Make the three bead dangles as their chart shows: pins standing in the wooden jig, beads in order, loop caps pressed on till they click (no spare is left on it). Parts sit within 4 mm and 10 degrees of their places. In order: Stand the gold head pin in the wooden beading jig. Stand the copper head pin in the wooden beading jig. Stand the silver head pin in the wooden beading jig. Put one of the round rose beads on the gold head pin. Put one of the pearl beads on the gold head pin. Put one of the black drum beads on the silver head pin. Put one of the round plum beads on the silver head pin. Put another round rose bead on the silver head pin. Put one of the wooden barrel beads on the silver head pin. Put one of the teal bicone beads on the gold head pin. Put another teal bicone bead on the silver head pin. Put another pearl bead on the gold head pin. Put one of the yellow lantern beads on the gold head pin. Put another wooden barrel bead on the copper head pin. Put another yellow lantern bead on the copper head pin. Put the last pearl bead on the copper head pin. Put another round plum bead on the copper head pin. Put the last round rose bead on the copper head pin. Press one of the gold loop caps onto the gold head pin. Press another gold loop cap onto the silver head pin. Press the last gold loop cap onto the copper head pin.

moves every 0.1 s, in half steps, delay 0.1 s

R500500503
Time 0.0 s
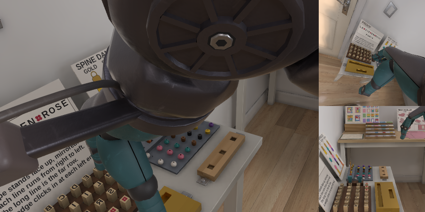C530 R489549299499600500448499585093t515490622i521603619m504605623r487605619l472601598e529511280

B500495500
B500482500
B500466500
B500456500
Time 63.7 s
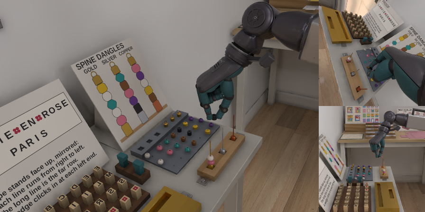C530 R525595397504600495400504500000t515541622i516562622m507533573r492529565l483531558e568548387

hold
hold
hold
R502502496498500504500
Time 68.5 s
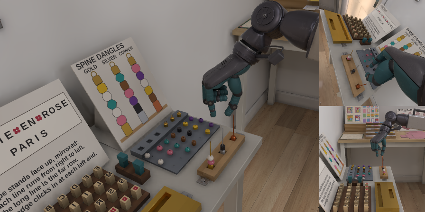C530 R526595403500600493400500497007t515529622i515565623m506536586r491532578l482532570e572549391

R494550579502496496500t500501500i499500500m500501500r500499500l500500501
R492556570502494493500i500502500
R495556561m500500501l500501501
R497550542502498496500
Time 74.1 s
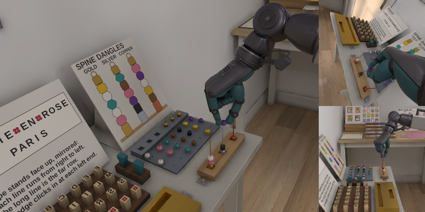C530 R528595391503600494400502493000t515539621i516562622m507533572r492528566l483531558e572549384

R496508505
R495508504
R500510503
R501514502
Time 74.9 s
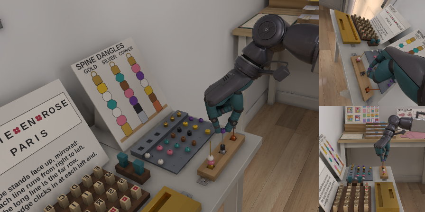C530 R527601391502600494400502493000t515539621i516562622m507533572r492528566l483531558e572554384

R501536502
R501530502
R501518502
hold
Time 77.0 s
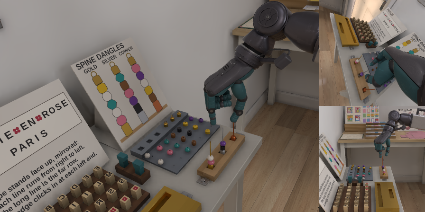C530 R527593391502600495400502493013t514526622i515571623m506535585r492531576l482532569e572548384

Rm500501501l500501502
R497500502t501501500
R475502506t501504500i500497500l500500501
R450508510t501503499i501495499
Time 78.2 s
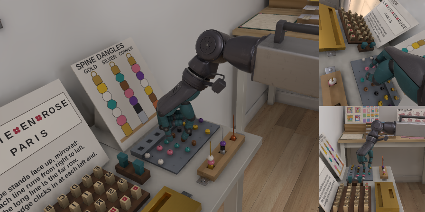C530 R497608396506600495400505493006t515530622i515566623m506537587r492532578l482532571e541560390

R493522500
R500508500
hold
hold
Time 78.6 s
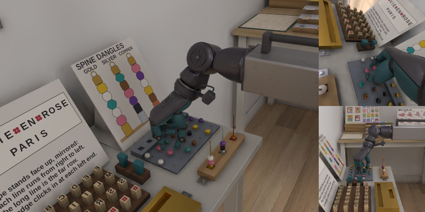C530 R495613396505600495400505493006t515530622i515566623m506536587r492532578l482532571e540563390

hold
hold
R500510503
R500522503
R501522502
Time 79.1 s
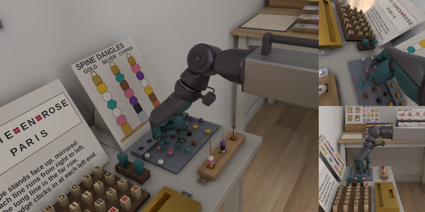C530 R495615396505600495400505493006t515530622i515566623m506536587r492532578l482532571e540565390

R501516502
hold
hold
hold
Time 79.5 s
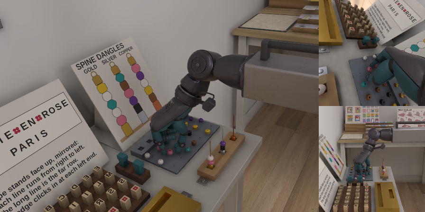C530 R495617396505600495400505493006t515530622i515566623m506536587r492532578l482532571e540567390

Rt500504500i500496500
Rt500506500i500495499
Ri501495499
Rt500505500i500501500
Rt500504500i499505501
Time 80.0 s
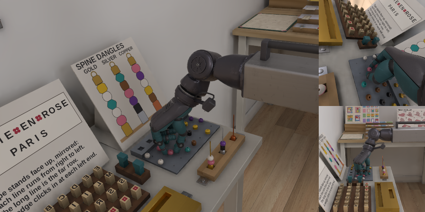C530 R495617396505600495400505493000t515534622i516563622m506536587r492532578l482532571e540567390

Rt501503498i500502500r500499499l501500500
Rt501506497i501495499m500499496r500499496l501499497
Rt501507497i501491499m500498496l502499496
Rm500498496r500499496
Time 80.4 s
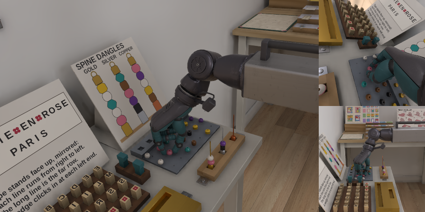C530 R495617396505600495400505493000t515538621i516564622m506536585r492531577l482532569e540567390

Rm500498496r500499496l502499496
Rt501507498m500498496r500499496l501499496
Rt501508498m500499496r500499496l501499496
Rm500499496r500499496l501500496
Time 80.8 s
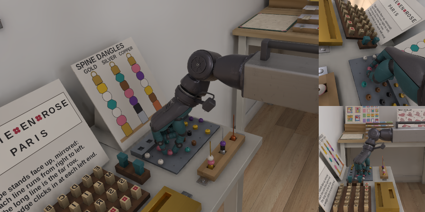C530 R495617396505600495400505493000t515538621i516563622m506533580r492530572l483530564e540567390

R500498500m501499496r500499496
R500492500m501499496r500499496l501500498
R503478500t501507497i501495499m500499496r500499496l500500498
R507462502t500504499i500498500m500500497r500500497l500501500
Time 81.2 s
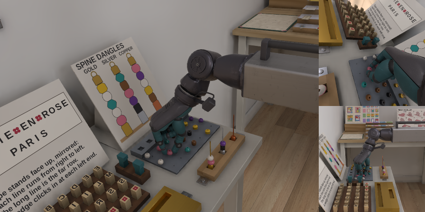C530 R495616396505600495400505493000t515538622i516563622m507533576r492529569l484530560e540566390

R521452502m500501500r499501499l500501502
R547446500m500501503r499501501l500501504
R569442496t501505498
R581436495
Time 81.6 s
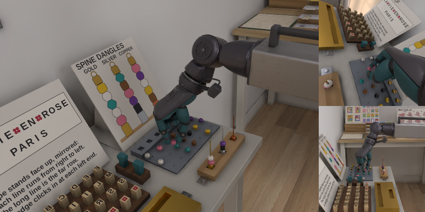C530 R501606396505600495400505493000t515538622i516564622m507533576r492529569l483531561e548556389

R588440497t501507498i500495499
R590452498t501507498i501494499
R583470498t501507498i501493499m500500499r500500498l501500500
R569488496t501508497i501492498m500500498r500500496l501500499
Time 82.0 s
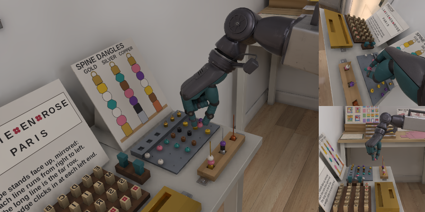C530 R519595394505600495400504493000t515539622i515564622m507533577r491530569l483531561e565548386

R544498499m500499496l501500498
R521502502r500500496
Rt501506498i500495499
Rt501505499i500496500m500500501r500500499l501500502
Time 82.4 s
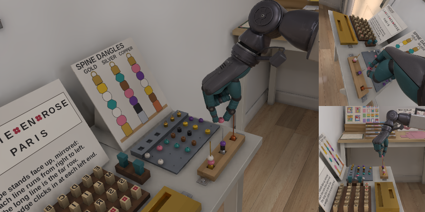C530 R527594394505600495400504493000t515539622i516564622m507533574r492529567l483531559e570548386

Rm500501503r500500501l501500503
R502500499m500501504r500500502l500500504
R505500494497500500500t501504498
R508502491496500501500
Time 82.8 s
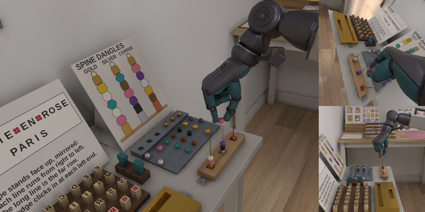C530 R527594394505600495400505493000t515539622i515564622m507533576r492529569l483531561e570548385

R508504491495500504500
R505506494
R499506498
R495508504
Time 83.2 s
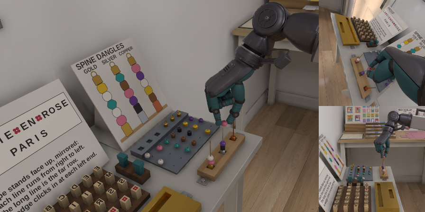C530 R528595391504600493400503493000t515538622i516564622m507533577r492529569l482531562e571549385

R496508505
R498508504
R501510502
R503520500
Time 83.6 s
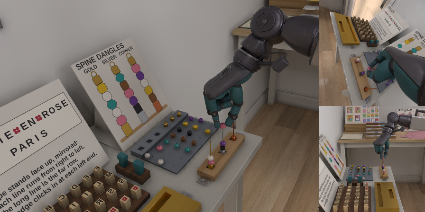C530 R527597392504600492400503493000t515538622i516564622m507533577r492530569l482531562e571550385

R503532500
R501538502
R500536503
R501528502
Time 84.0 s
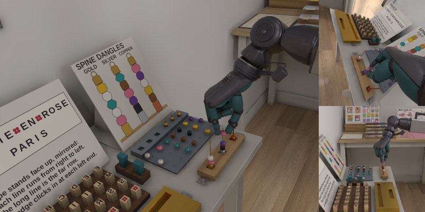C530 R527603392504600492400503493000t515538622i516564622m507533577r492530569l482531562e571557385

R501514502
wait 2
Ri500497500m500500501r499500500
R501502502t500501500i500499500r499500500
Rt500499500i500501500m500500499r500500499l500500499
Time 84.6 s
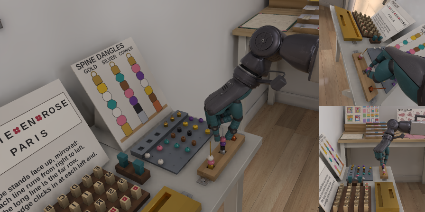C530 R527606392504600493400503493000t515538622i516564622m507533577r492530570l482531562e571558385

Rm500500499r501500500l500500499
Rt500499500i500501500l501500500
R501498502t500499500i500501500l500500501
R501492502t500497500i499503500
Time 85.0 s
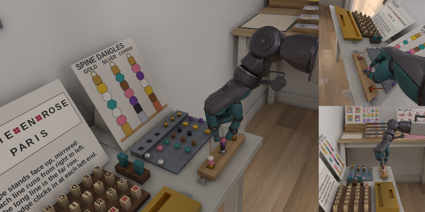C530 R527606392504600493400503493000t515537622i515565623m507533576r492530570l482531561e571558385

R501484502t500491500i499506500m500501503r499500502l500500502
R501466504t500489500i500507500m500500505r499501505l500501506
R501448504i500504500m499502507r499501506
R501444502i500501500m499501505r500501503l500501506
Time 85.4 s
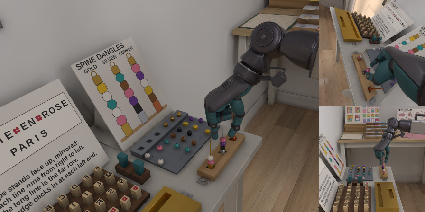C530 R527601392504600493400503493010t515528622i515571623m507534580r492530573l482531565e571553385

R501454502i500499500r500501503
R501472502i500499500m500501503
Rm500501503l500501502
hold
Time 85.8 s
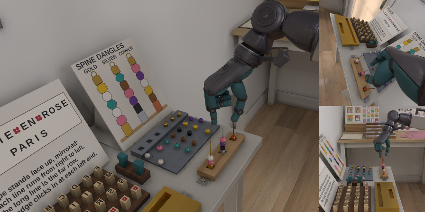C530 R528593392504600493400503493013t515525622i515571623m506535585r492531578l482532570e571547385

hold
R479504516t500504500i500495500
R458512531t501504499i501494499
R445530541502500499500t502514496i502485497m500499497r500499497l501499498
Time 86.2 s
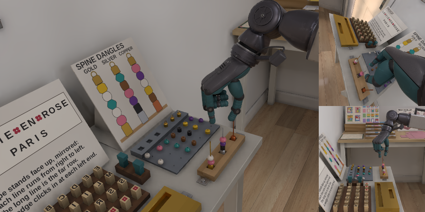C530 R525594393504600492400503493010t515527622i515568623m506536587r492531578l482532570e570548386

R445548543503500498500t500502500i500499500m500501500r499500500l500500501
R450562540504500499500t500505499i500497500m500500499r500500499l501500500
R458568534t501512496i502489497m500499497r500499496l501500498
R473560520t499497501i499504500m500500501r500500501l500501501
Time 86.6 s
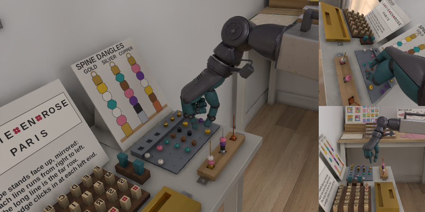C530 R513606402505600494400505493000t516536620i517558622m506536585r491531577l482532569e556558395

R486544511i499506501r500500501
R496524505i498511502
Rl501500501
hold
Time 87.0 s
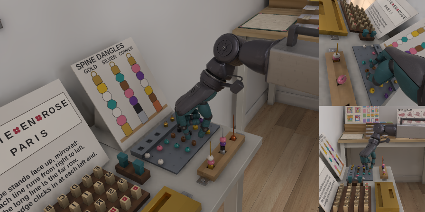C530 R511612404505600494400505493005t515531622i515565623m506536586r491531578l481533570e554563396

hold
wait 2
R500512500
R500524500
R500524500
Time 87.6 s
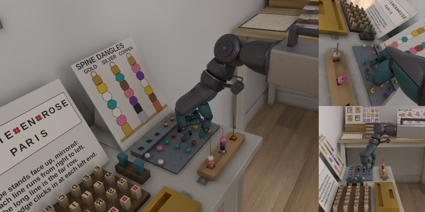C530 R511614403505600495400504493006t514530622i515566623m506536587r492531578l482532570e554565396

R501516502
R501508502
hold
R501500502
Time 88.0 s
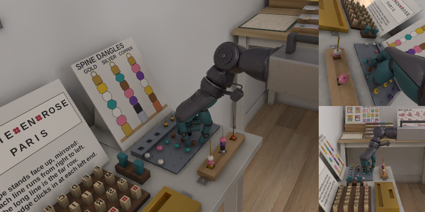C530 R510617403505600495400504493006t514530622i515566623m506536587r492531578l482532570e554567396

hold
Rt501502500i500502500
Rt500505500i500499500
hold
Rt500504500
Rt500504500i500497500
hold
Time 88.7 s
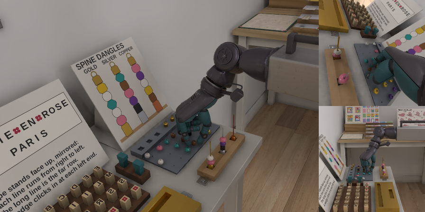C530 R510617403505600495400504493001t515535622i515565623m506536587r492531578l482532570e554567396

Rt500503500i500496499
Rt500504500i501496499
Rt500500499i500501500
Rt501504498i501496500m500500499r500500498l500500499
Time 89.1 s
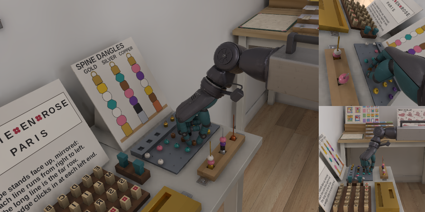C530 R510617403505600495400504493000t515537622i516563622m506536587r492531578l482532570e554567396

Rt501508497i501493499m500498496r500499496l501499496
Rt501507498l502499496
Rt501507498i501492498m500498496r500499496l502500496
Rt501508497m500498496r500499496l502500496
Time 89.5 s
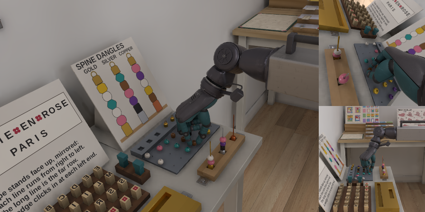C530 R510617403505600495400504493000t515538621i516561622m506535583r492530575l483531567e554567396

Rm501498496r500499496l501499496
R501498502t501509497m501499496r500499496l501499496
R501494502m500499496r500499496l500499496
R501486502m500499496r500499496
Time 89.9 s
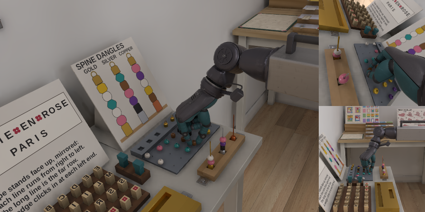C530 R510617403505600495400504493000t515538621i516561622m507533580r492529571l484530562e554567396

R503470500i501492498m500499496r500499496l500500498
R508454497m500499496r500500496
R522434489
R538424481m500500496r500500497l501501499
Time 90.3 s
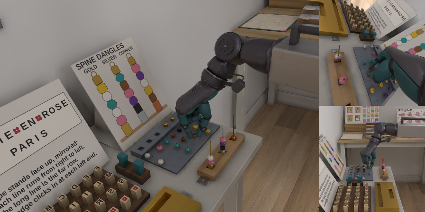C530 R512607402505600495400504493000t515539621i516561622m507532575r492529567l483530558e556559394

R553422473
R557434470
R555460469
R547484475499500498500
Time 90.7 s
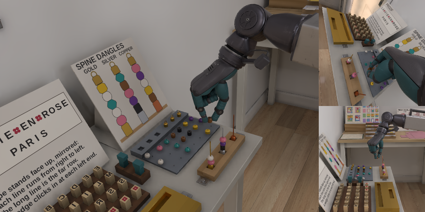C530 R523594396504600495400504493000t515539621i516561622m507533572r492528566l484531557e567548388

R528498487
R510500497
hold
Rt503508497m500500499r500501498l500500501
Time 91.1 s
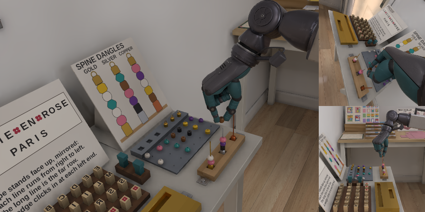C530 R527594394505600495400505493000t515539621i516561622m507533572r492528566l484531557e570548386

R501500502
R505502496502500499500
R506502491
R505502486
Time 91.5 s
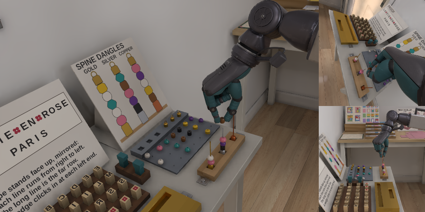C530 R527594393506600496400505493000t516539621i516561622m507533571r492529565l483531557e570548385

R506504488502500499500
R504506495
R498508501
R495508504
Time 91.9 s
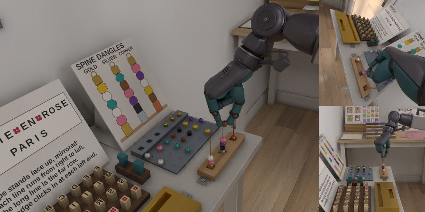C530 R528595391506600497400506493000t516539621i516561622m507533571r492529565l483531557e570549383

R496508505
R500510503
R501512502t501508497
R503518500
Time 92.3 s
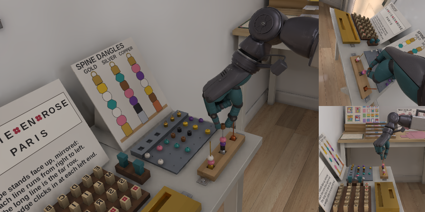C530 R527597391506600496400506493000t516539621i516561622m507533571r492529565l483531557e570550383

R501524502
R501526502
R501522502
hold
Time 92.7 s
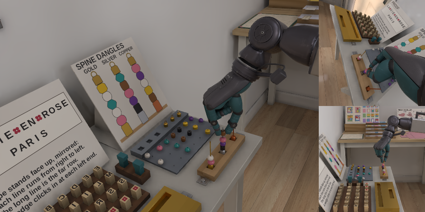C530 R527603391506600496400506493000t516539621i516561622m507533571r492529565l483531557e570554383

hold
R501500502
hold
Rt501506498i501494499
Rt500502500i500498500r500500499
R501502504t500499500i500500499r500500499l499500500
